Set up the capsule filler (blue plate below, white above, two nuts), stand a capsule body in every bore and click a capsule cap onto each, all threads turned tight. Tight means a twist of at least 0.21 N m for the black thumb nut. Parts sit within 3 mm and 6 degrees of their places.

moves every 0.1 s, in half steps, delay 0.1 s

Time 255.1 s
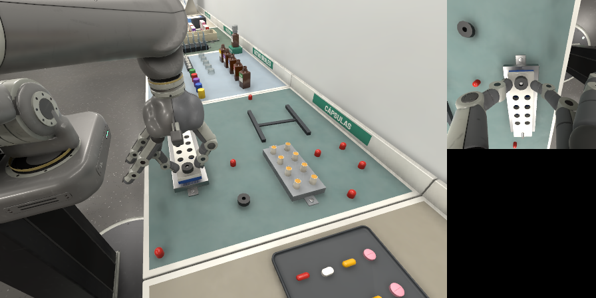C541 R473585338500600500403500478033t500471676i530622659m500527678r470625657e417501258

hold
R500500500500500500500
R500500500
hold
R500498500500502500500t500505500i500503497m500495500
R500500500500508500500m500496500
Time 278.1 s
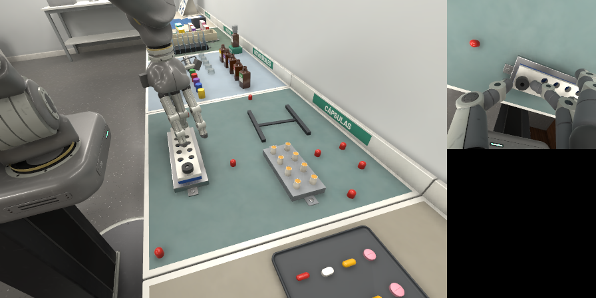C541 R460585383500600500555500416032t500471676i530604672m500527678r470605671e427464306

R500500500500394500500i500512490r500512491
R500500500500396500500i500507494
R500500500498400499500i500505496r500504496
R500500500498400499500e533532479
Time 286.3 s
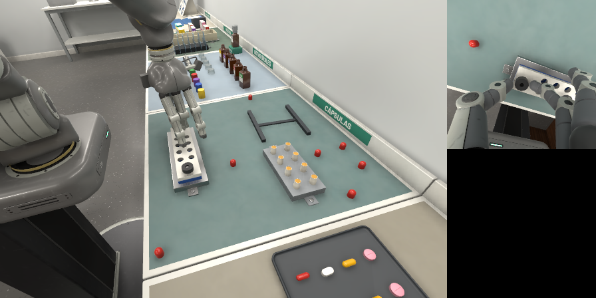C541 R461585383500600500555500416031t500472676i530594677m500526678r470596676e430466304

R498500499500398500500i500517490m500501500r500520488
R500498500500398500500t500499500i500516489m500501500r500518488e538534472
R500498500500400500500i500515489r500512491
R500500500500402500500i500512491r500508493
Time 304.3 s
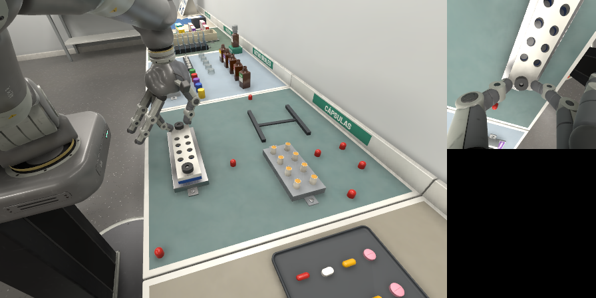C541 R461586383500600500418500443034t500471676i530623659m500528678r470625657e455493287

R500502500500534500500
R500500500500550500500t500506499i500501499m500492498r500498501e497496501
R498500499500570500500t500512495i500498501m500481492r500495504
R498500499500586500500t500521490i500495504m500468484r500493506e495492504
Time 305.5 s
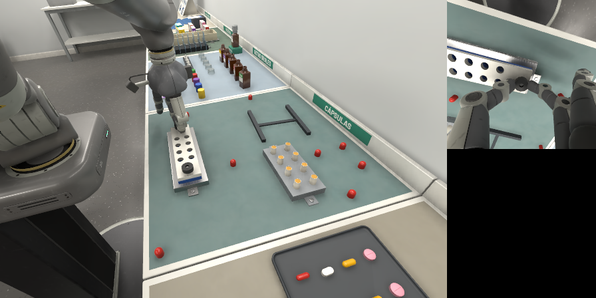C541 R461587383500600500462500592019t500478675i530604673m500520677r470605671e450486290

R497500501502596501500
R497500501500598500500e486480510
R496502502500598500500
R496502502500588500500
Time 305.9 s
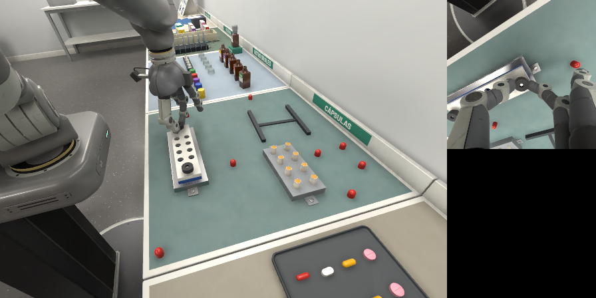C541 R461587382500600500527500596019t500478675i530603673m500520677r470598675e446482291

R497500501500572500500
R498500503500564500500
R498500503502562501500e487488508
R498500503502562501500
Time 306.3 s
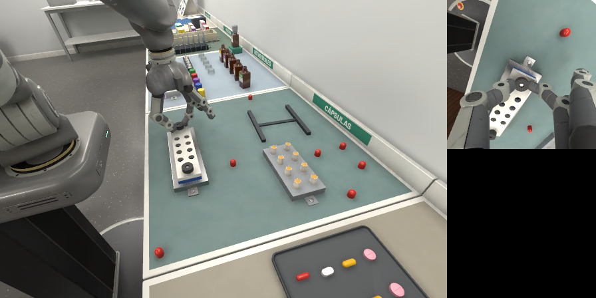C541 R461587382500600500577500564019t500478675i530603673m500520677r470598676e442477295

R498500503500562500500
R498500503500562500500e485484512
R499500502500562500500
R499500502500562500500
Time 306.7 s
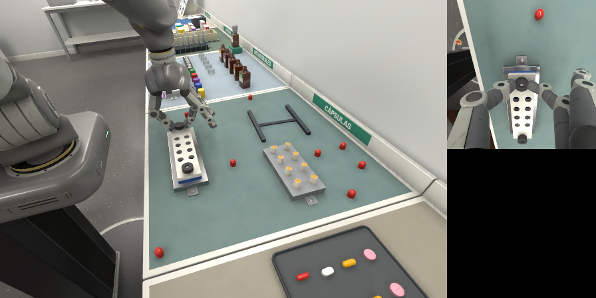C541 R461587382500600500599500515019t500478675i530603673m500521677r470598676e439473297

R498500503500562500500
R499500502501562498500
R499500502501562498500e483484515
R501500503502564501500
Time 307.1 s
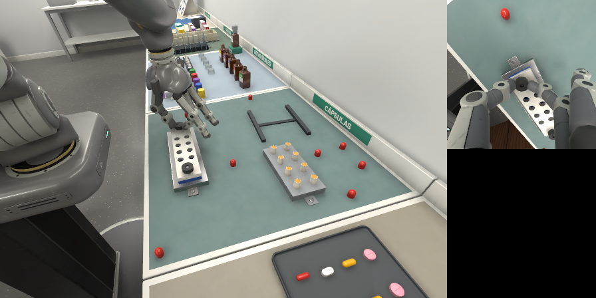C541 R461587382501600500594499467019t500478675i530603673m500521677r470598676e434469301

R501500503502564501500
R501500503500564500500
R501500503500562500500
R500500500500562500500
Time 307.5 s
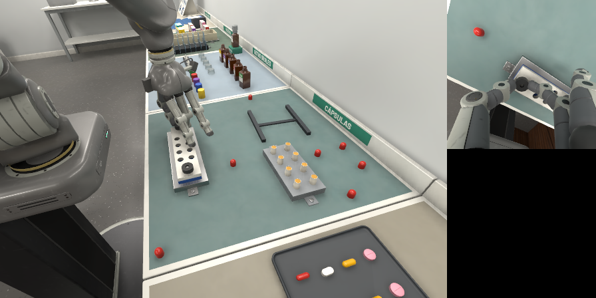C541 R460587383500600500568500426019t500479675i530603673m500521677r470598676e429464305

R500500500500564500500
R499500502500564500500e474484524
R500500500502564501500
R500500500502564501500
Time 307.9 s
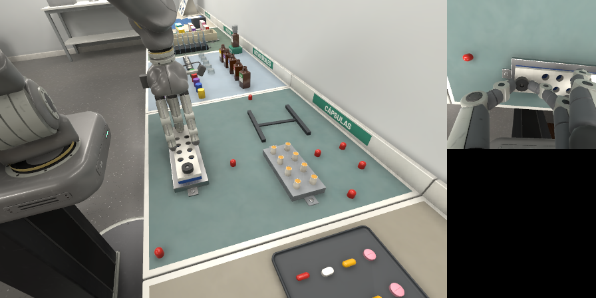C541 R460587383500600500526500403020t500478675i530603673m500521677r470598676e423460312

R500500500500564500500
R500500500500494500500
hold
hold
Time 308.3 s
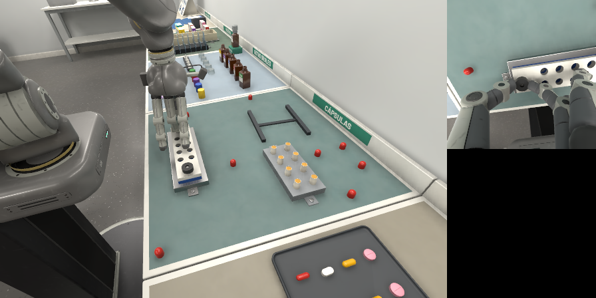C541 R461587383500600500510500401019t500479675i530603674m500521677r470598676e420458315

hold
hold
R500500500500516500500
R500500500500534500500t500531484m500454474r500500499
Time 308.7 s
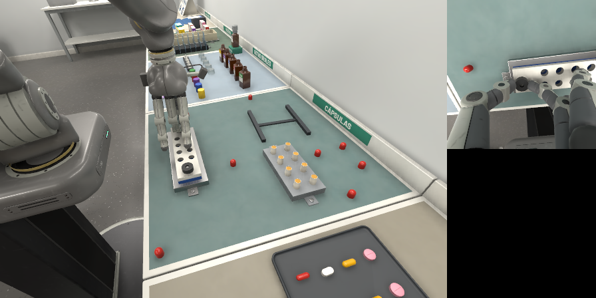C541 R461587383500600500509500400019t500479675i530603674m500521677r470598676e420458315

R500500500500538500500t500532483m500452472
R500500500500538500500t500533483m500451471r500499500
R500500500501540498500r500497501e485494512
R500500500503540499500
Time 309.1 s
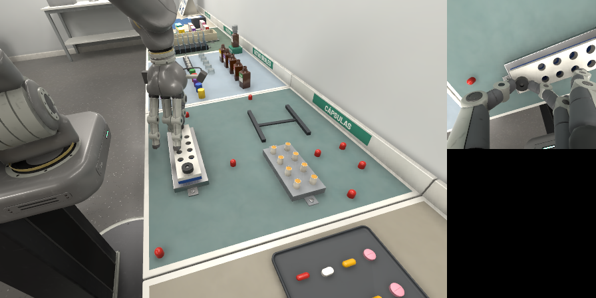C541 R460587383500600500481500402020t500479675i530603674m500522677r470597675e417456319

R504500498502530501500
R507500497500518500500
R507500497500512500500
R508500496500512500500
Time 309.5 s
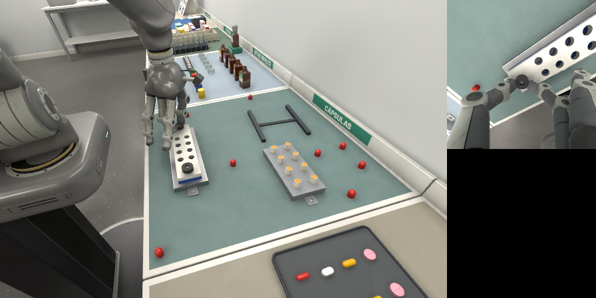C541 R459587383499600500463500407018t500479675i530603674m500520677r470595676e414455321

R508500496501512498500
R508500496499512497500
hold
R508500496500504500500
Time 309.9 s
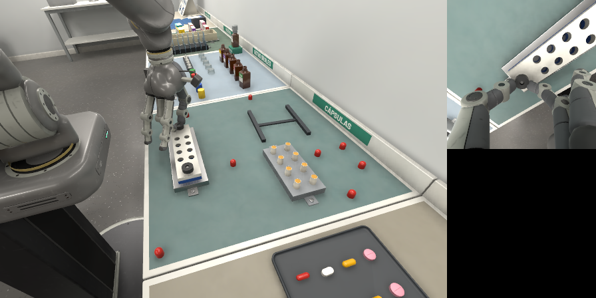C541 R459587383500600500456500410017t500479675i530603674m500520677r470595676e413455323

hold
hold
R501500498500500500500
hold
hold
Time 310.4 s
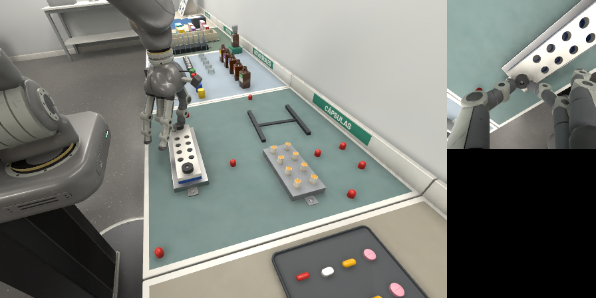C541 R459587383499600500455500411017t500479675i530603674m500520677r470595676e413455323

hold
R500500500500500500500
hold
hold
hold
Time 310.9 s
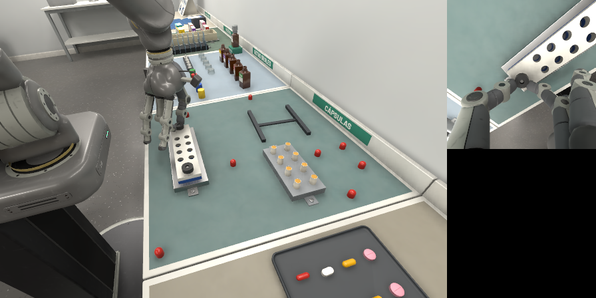C541 R459587384499600500456500410016t500480675i530603674m500519677r470595676e413455323

R500500500500500500500
hold
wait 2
R508498496501496498500t500526487i500505497m500462479
R512498493501488498500t500510496i500502499m500484494
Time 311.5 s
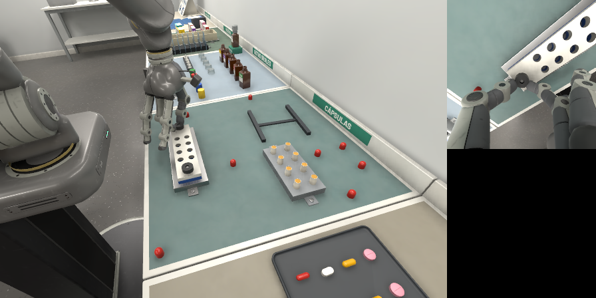C541 R459587384499600500456499410015t500480675i530603674m500519677r470595676e413455323

R513496494501476498500t500499500i500499500m500500501
R512494496501462498500t500498500i500498501m500502500
R509494497501434498500t500498500m500502500
R507496497500406500500t500497500m500502499
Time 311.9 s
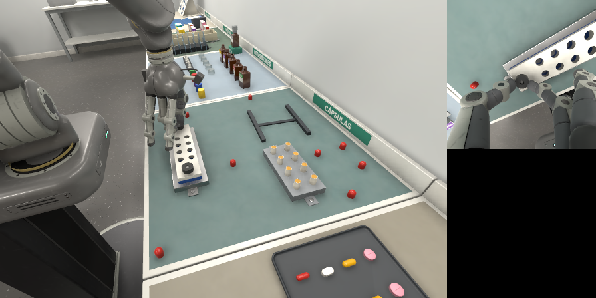C541 R459586383499600500470500405020t500478675i530603673m500521678r470595676e415456319

R503498499500398500500t500495500i500510494m500503499r500514493
R500498500500404500500t500494500i500514491m500504500r500520489e547530452
R499498502500416500500r500520488
R500500500500432500500t500498500i500508493r500516489
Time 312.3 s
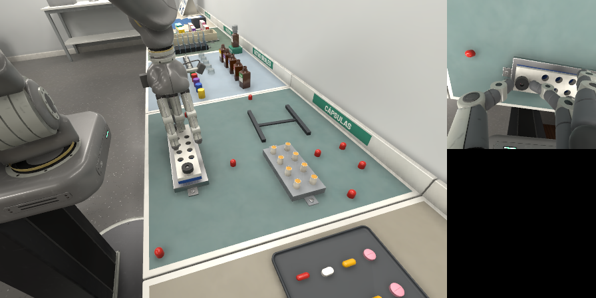C541 R460586383499600500546500411030t500473675i530610669m500526677r470606671e425462308

R500502500500450500500i500505496r500511491
R500504500500468500500i500505496r500508494
R500502500500484500500i500506495
Ri500505496
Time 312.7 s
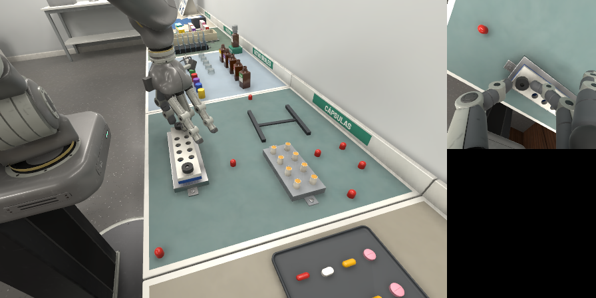C541 R460586383499600500576501435033t500470676i530615665m500527678r470621660e430466304

R500500500i500505496r500501499
Ri500505496
Rt500503500i500505495m500497500
R500500500500506500500t500511500m500489500
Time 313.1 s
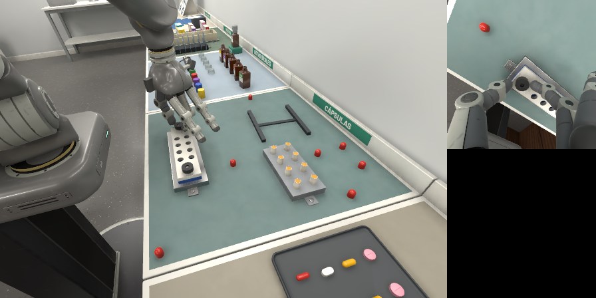C541 R461586383499600500579501438033t500470676i530621660m500527678r470624657e430466304

R500500500500512500500t500508498i500501499m500488497r500498502
R500500500500520500500t500501500i500501499m500500501r500501500e495496504
R497500501500528500500t500504499m500491497r500499500
R497500501500542500500t500518494i500495504m500471488r500497503
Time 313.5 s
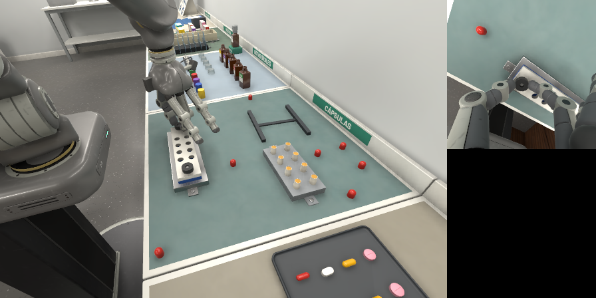C541 R461586383500600500573500432023t500476675i530624657m500523678r470624657e430465305

R498502499500556500500t500530486i500493506m500454474r500493506
R498502499500562500500t500533483i500492506m500449468r500492506e475482527
R498504499500564500500i500492506r500491507
R500504500500564500500t500532484i500492506m500449469r500492506
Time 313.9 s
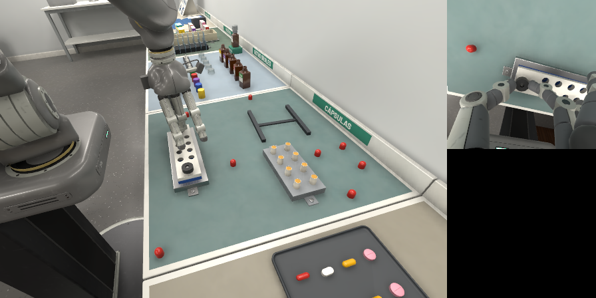C541 R460586383500600500542500409020t500478675i530618662m500522678r470617663e425461309

R503502502500562500500i500492505r500492505
R503502499500554500500i500492505r500495503e478488526
R500502500500546500500i500492505r500496503
R500502500500544500500i500492505r500494503
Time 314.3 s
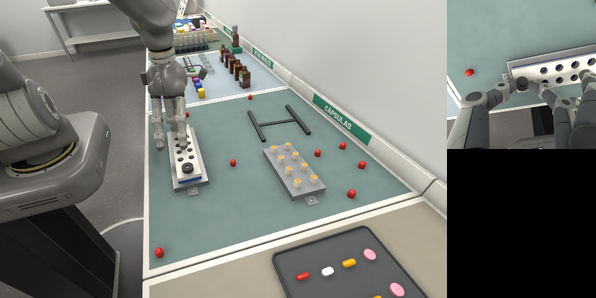C541 R460586383500600500502500400019t500479674i530609668m500521677r470608670e419458316

R500502500500542500500i500492505m500450470r500495503
R500502500500526500500i500492504r500501499
R498502499500512500500
hold
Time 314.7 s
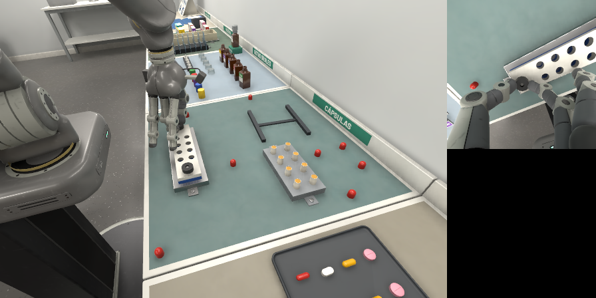C541 R461586383500600500473500404019t500479674i530599675m500522677r470599676e416456320

R500500500500500500500i500498501
hold
hold
hold
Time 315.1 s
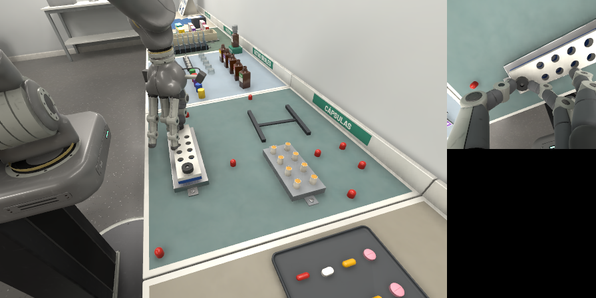C541 R461586383501600500475500403019t500479674i530595676m500521677r470603673e416456319

hold
Rt500525489m500458478r500504497
R500500500499504502500t500510497m500483494r500502499
Rt500499500m500500501r500501500
R500498500t500498500m500502500
R500494500t500497500m500502500
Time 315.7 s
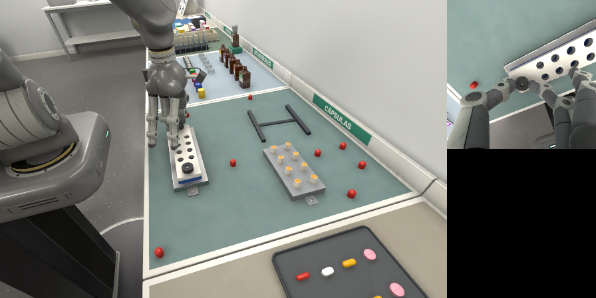C541 R461586383500600500475500403021t500478675i530595676m500523678r470603673e416456320

R503488499500500500500t500497499m500503499r500499500
R512474496500490500500t500492500i500513493m500506499r500510494
R524468492500476500500i500517491r500514490
R540478486500456500500t500494501i500520487m500504500r500515490
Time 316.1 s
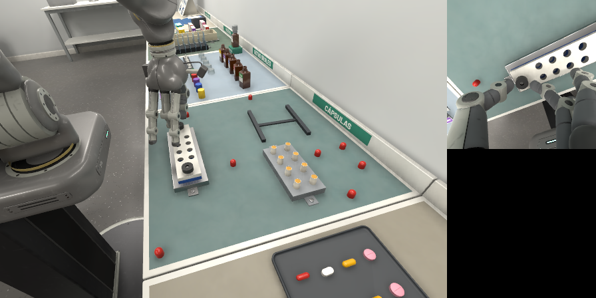C541 R462583383500600500477500403030t500474675i530597675m500526678r470604672e415456317

R557494483500438500500i500516489r500513490
R563500482500432500500i500513490r500509493e555526467
R561500481500432500500r500506495e556532463
R562500479500432500500i500504496e551532467
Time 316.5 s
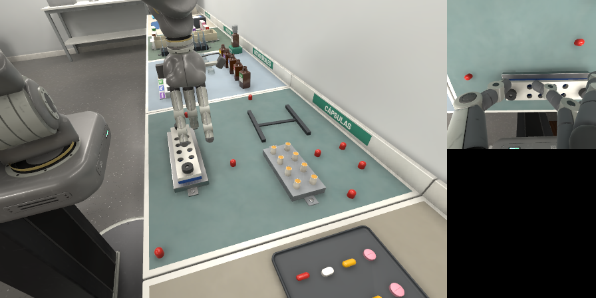C541 R475580378500600500526500404039t500468675i530621660m500530678r470623659e424461309

R563500482498432499500e548532472
R563500482498432499500r500501499
R562500479500432500500i500501499
R562500479500432500500
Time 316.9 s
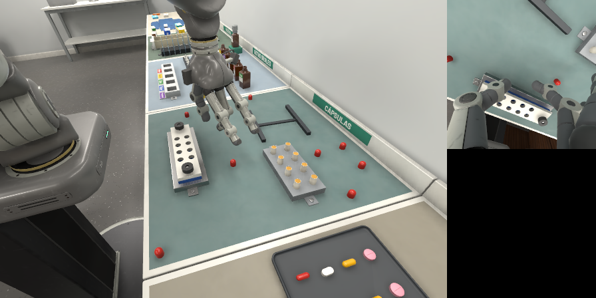C541 R489580374499600500572500430039t500468675i530624657m500530678r470624658e435469302

R561500481501432498500e538534479
R561500481499432497500r500502498e538536479
R561500481498430499500
R563500482500432500500
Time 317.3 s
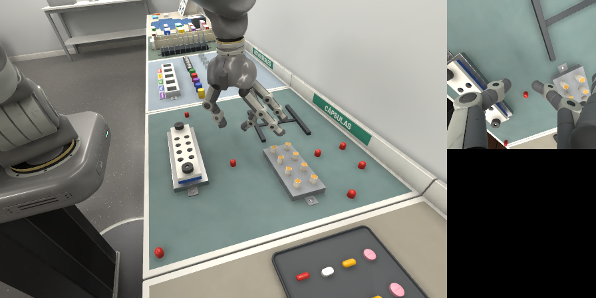C541 R503580369500600500597500477039t500468675i530624657m500530678r470623658e444476297

R563500482500432500500
R562500479499432497500e531530494
R561500481499432497500e531530494
R561500481500432500500e529528500
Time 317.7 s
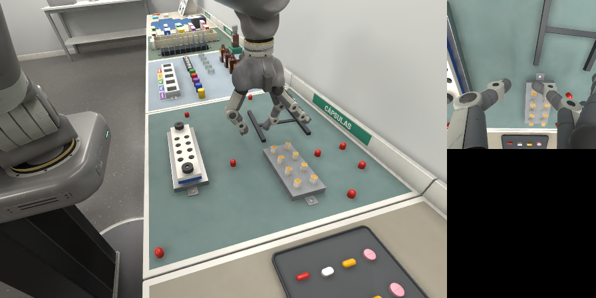C541 R517580365500600500596500530039t500468675i530624657m500530678r470623659e451483295

R563500482500432500500e528526504
R563500482499432497500e528526504
R558504481499434497500e528526504
R544518484498450499500e526526505
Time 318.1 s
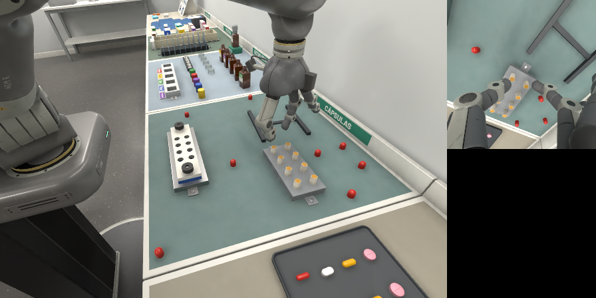C541 R531580361500600500567500574039t500468675i530624657m500530678r470623659e458490296

R530528491498468499500
R512520496
R503506499501496498500
hold
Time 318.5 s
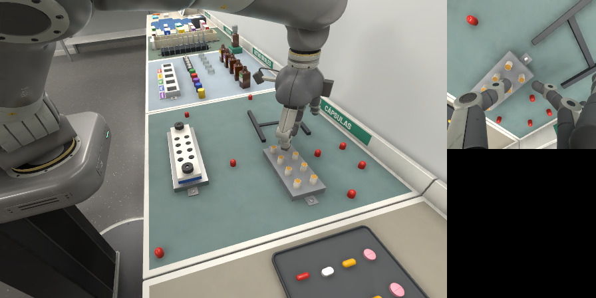C541 R536585359500600500551500586039t500468675i530624657m500530678r470623659e463495297

hold
R500510500t500503500m500497500r500502498
R500520500t500504500m500496500
R500522500m500496500
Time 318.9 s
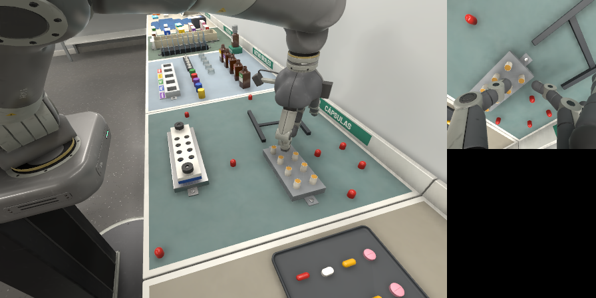C541 R536586359500600500550500586038t500468675i530624657m500530678r470623659e463495296

R500518500t500504500m500496500
Ri500500501m500495499r500502498
R499502502t500514496i500496504m500479493r500499500
Rt500504499i500500501m500494498r500502498
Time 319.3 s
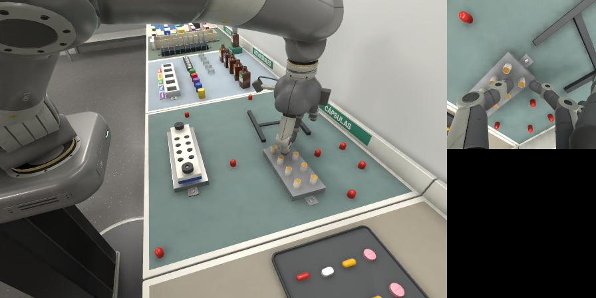C541 R536589359500600500551500586027t500474675i530624657m500523677r470622660e464496296

R500500500t500514495i500495504m500482493r500501499
Rt500495502i500502498m500510504r500505496
Ri500503497
Rt500491504i500503497m500515506r500505496
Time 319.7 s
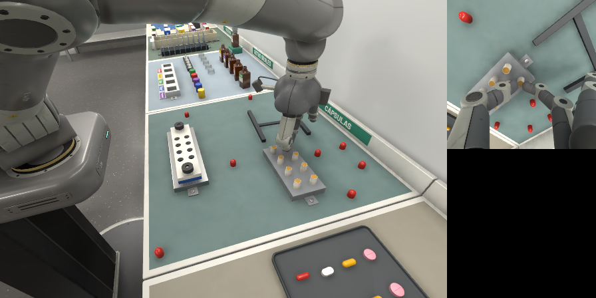C541 R536589359500600500551500586011t500480674i530619662m500515675r470620661e464496296

Rt500495502i500505496m500507502r500504496
Rt500504501m500496501
R498504499m500494500
R499506497t500506500m500494500r500501499
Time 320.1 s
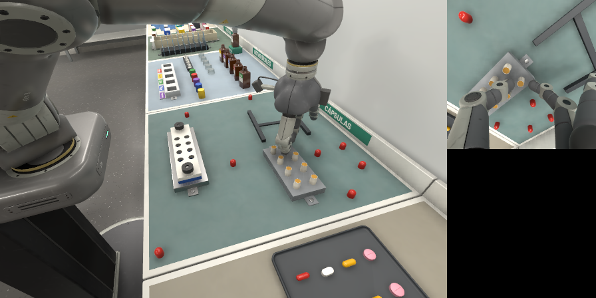C541 R536590359500600500551500586023t500476676i530622660m500522679r470624657e464496296

Rt500506499m500493499
Rt500506500m500494500
Rt500506500m500494500
Rt500502500m500499500
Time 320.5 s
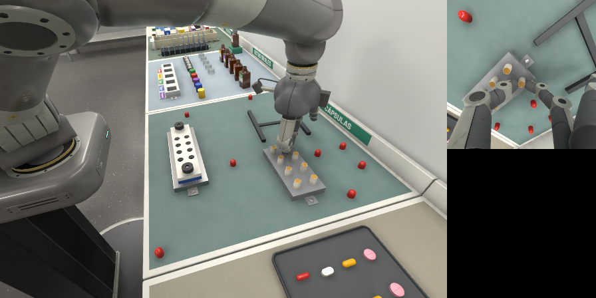C541 R536590358500600500551500586009t500483676i530623659m500515679r470625657e464497296

Rt500502498i500501499m500494497r500499501
R500490500t500505497i500498502m500489495r500494505
R500466500t500508496i500493505m500485493r500493506
R488444499i500491507m500487495r500492506e480474501
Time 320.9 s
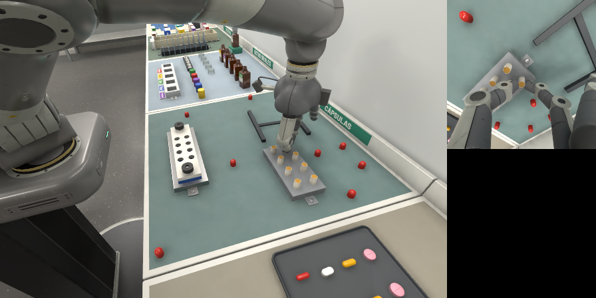C541 R536588358500600500551500586007t500484675i530621660m500514678r470622659e463496296

R467436495i500491507m500487495r500492506e465464491
R440446489i500496503r500492506e450458481
R414474488i500498501r500492505e439462469
R399494486r500492505e433470460
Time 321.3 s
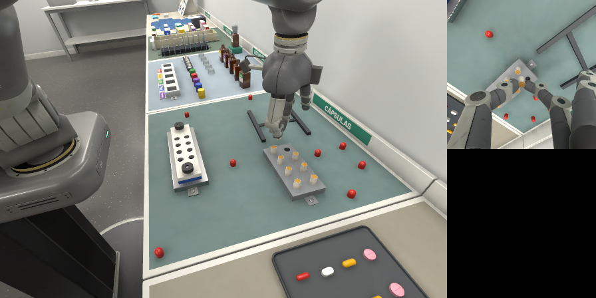C541 R527576357501600500550499586006t500484675i530610669m500514678r470612666e455488294

R393500484499500502500r500492505e430472461
R393500484i500496502r500492505e428476464
R392502486i500494503r500492505e427480466
R393502484i500494503r500492504e427484466
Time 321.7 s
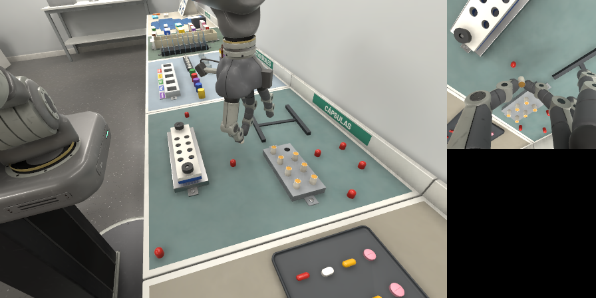C541 R503576354501600500550500586006t500484675i530606671m500514678r470603672e439482285

R395500485i500494503e425490465
R395500485i500494503r500496502e425496465
R393500484e423504463
R408508487i500495502r500498501
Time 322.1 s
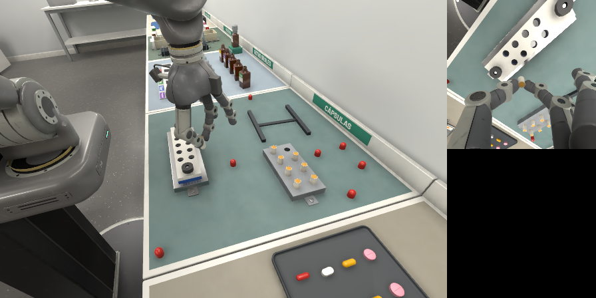C541 R479576350501600500550500586006t500484675i530599675m500514678r470596676e422479277

R438522492
R469526496
R488514499
hold
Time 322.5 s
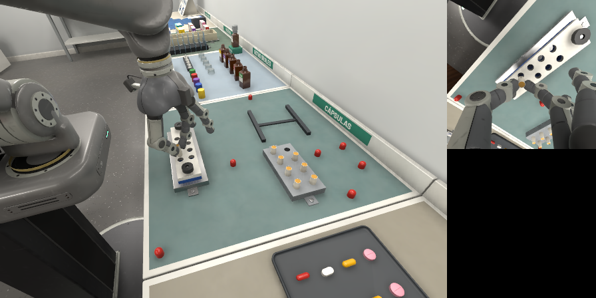C541 R467580349501600500550500586006t500484675i530595676m500514678r470594677e412481272

hold
hold
R500504500
R500508500
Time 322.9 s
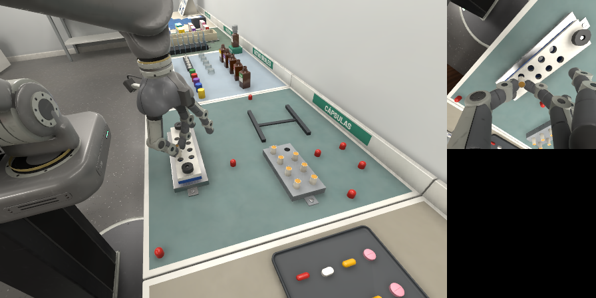C541 R467580349500600500550500586006t500484675i530595676m500514678r470594677e412481272

R502514501
R500518500
R500518500
R501514498
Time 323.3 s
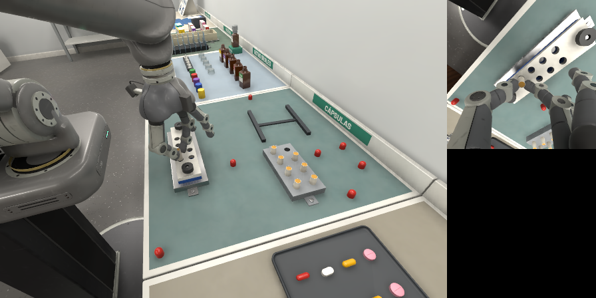C541 R467584349500600500550500586006t500484675i530595676m500514678r470594677e414481272

R501512498
R501510498
hold
hold
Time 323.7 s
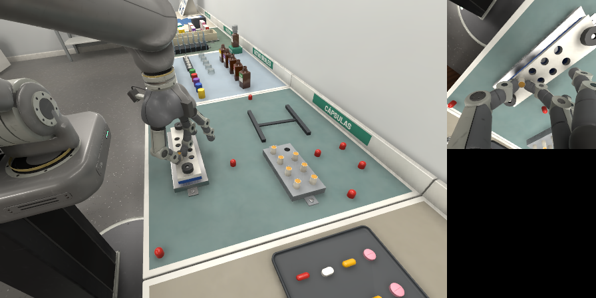C541 R467586348500600500550500586006t500484675i530595676m500514678r470594677e415482272

hold
Rt500504499m500493498
Rt500501500m500499500
Rt500498500m500501500
R500498500t500497500m500502500
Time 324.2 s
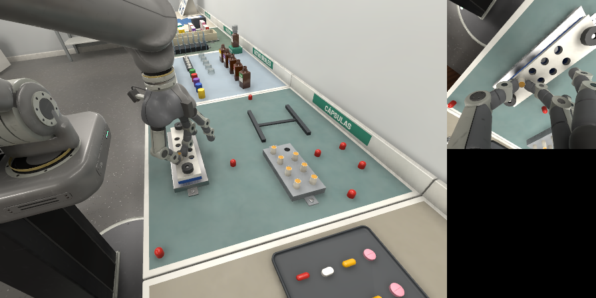C541 R467586348500600500550500586007t500484675i530595676m500514678r470594677e415482272

R500494500t500496499m500503499
R502488501t500494500i500509496m500506499r500509496
R513476502i500517491m500505500r500517491
R531470504i500517490r500523486
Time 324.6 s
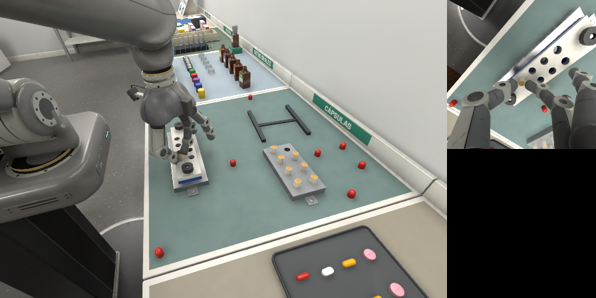C541 R467585348500600500551500586015t500480675i530597675m500518678r470596676e415481272

R559480508i500516489r500519487
R586494512i500514489m500501500
R599500513i500511491r500507494e573502532
R599500513r500504496e575508528
